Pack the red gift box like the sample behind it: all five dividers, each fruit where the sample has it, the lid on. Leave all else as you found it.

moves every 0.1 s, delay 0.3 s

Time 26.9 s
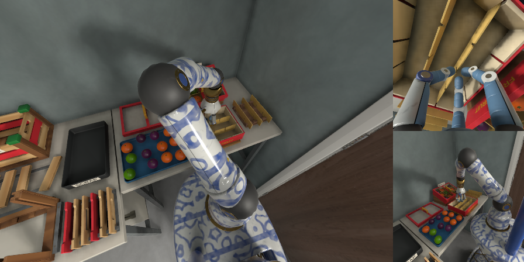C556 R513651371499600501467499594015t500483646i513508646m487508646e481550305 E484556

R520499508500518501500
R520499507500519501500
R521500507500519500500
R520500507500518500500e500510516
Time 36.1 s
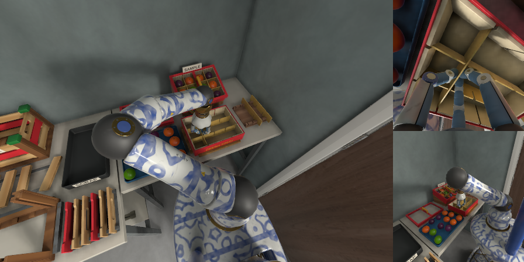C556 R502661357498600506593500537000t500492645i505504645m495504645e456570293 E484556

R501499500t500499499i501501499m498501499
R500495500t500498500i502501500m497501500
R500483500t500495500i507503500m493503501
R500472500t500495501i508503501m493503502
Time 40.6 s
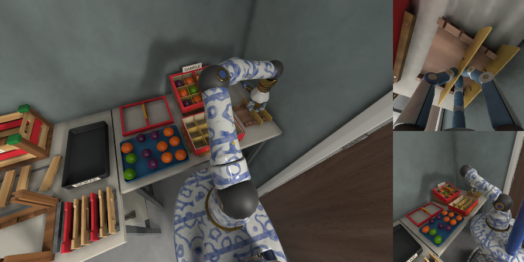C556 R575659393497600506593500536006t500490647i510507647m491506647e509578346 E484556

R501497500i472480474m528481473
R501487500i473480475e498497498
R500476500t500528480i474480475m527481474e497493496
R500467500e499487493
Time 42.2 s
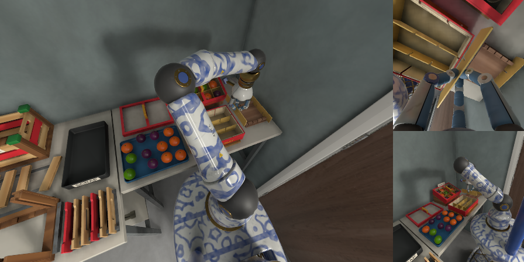C556 R540639375497600507593500536000t500493646i505505644m494505644e480561320 E484556

R460504479e476503466
R471509485
R484512491
R494509496i477478476
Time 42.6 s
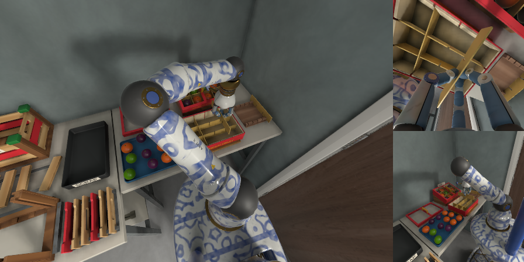C556 R521640365498600508593500536000t500493646i505505644m494505644e467561303 E484556

R498504499
R499501500
hold
hold
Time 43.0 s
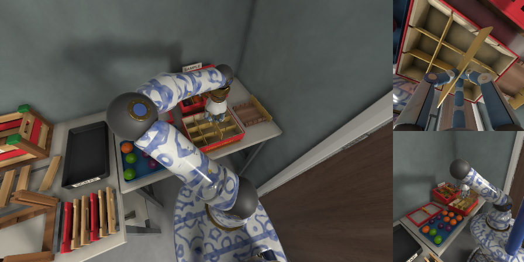C556 R517644363497600507593500536000t500493646i505505644m494505644e464562300 E484556

R500502500t500529479i477477477m525480475
R500505499
R500505499
R500504500
R501505501
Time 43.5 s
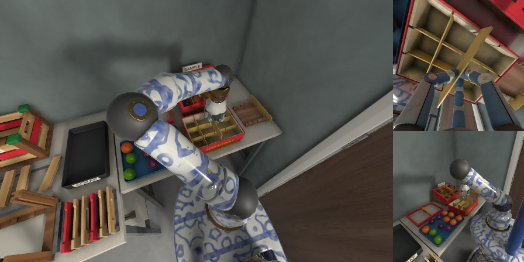C556 R516645363497600507593500536000t500493646i505505644m494505644e464563300 E484556

R501506500i478477477m525479475
R500506500
R500505500
hold
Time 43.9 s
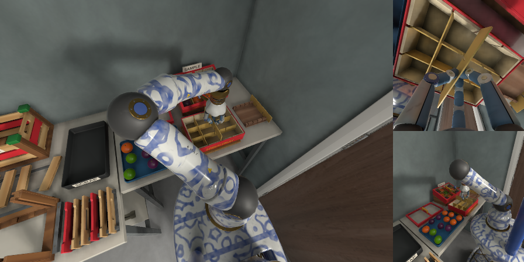C556 R517647363497600507593500536000t500493646i505505645m494505644e464563301 E484556

Rt499529478i479476478m524479476
hold
R500500500
R500502500t500528480i471482472m528482473
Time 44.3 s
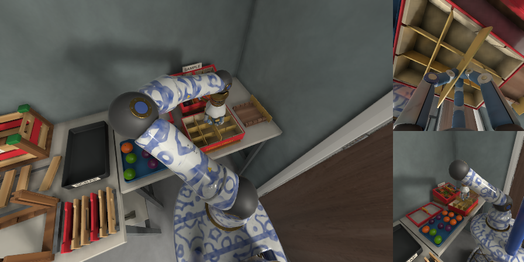C556 R517649363497600507593500536000t500492646i505505645m494505644e464564302 E484556

R500513500500499499500
R500524500e496510509
R500526500500500500500e496511511
R500524499
R501515499
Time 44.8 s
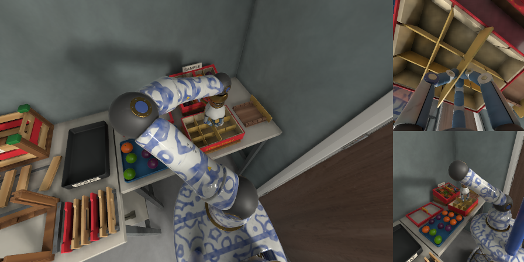C556 R516654363498600507593500537000t500493646i504505644m494505644e463566304 E484556

hold
hold
Rt500515491i484489488m516490488
R502502500t500499500i499500500m501500500
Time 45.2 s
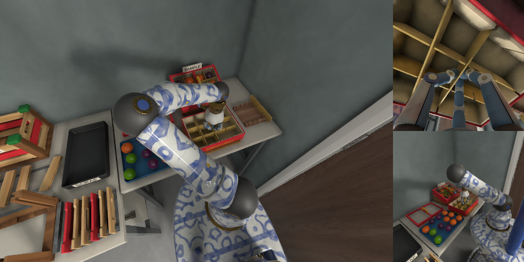C556 R516660363498600507593500537000t500493646i504505644m495505644e463568306 E484556

Ri501500500m499500500
Rt500499500i501501500m498501500
R501500500t500499499i501501499
R501495500t500499499i502502500m497502500
R501482500t500494500i506503501m492504501
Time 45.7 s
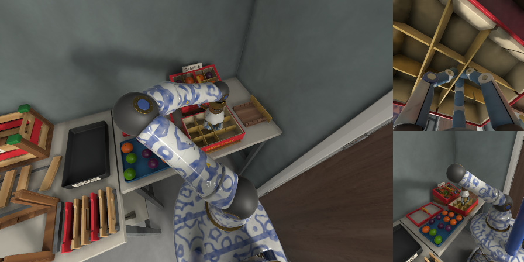C556 R517660363498600507593500537001t500490647i506506645m494505645e463568306 E484556

R501470500t500494500i507502502m490504502
R506469503500500500500i505501501m494501501e504491494
R515475509500500499500t500499500i503500501m498499501
R530486516501500498500
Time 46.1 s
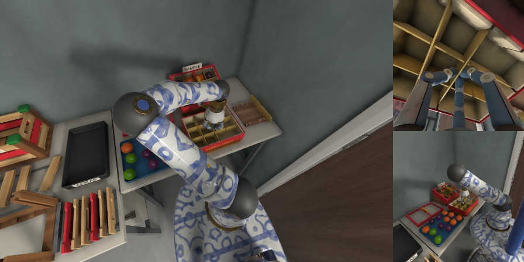C556 R517655363498600507593500537010t500486646i510508645m490508645e464565303 E484556

R542494522501500497500
R547498525501500496500e522505537
R548500524502500496500e523508537
R549501524502500496500
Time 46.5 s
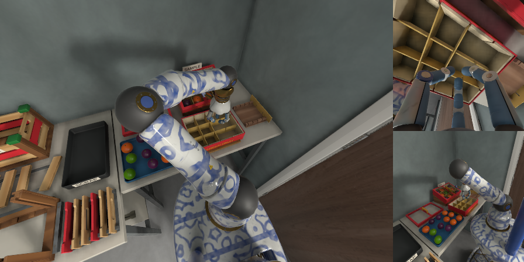C556 R527646368500600508593497537017t500484646i514508646m485508646e471563311 E484556

R549500525502500496500
R548500525502500496500e530510531
R548500524502501496500e530513529
R548501525502501496500e532513527
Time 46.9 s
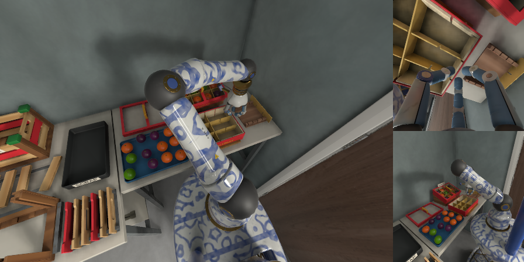C556 R549646379505599509593492536016t500484646i514508647m486508646e483566327 E484556

R548501525502500496500e534513525
R547502524503500496500e535514523
R544505523503500496500e533515520
R532511517e525514515
